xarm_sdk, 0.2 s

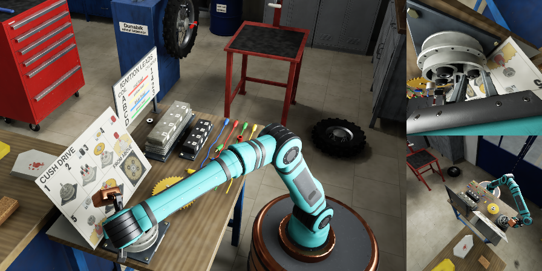R 876 -22 86, -9 -68 -73, 99 -13 0, 33. Base. Camera 981 786 1055, -34 -71 -62, -90 43 0
arm.set_servo_cartesian([876.5, -22.2, 85.6, -180.0, 43.0, 82.5])
arm.set_gripper_position(252)
base.move(0.0, 0.0, 0.0)

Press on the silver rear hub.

arm.set_servo_cartesian([876.1, -22.3, 84.0, -180.0, 43.0, 82.4])
arm.set_gripper_position(309)
base.move(0.1, 0.1, 0.0)
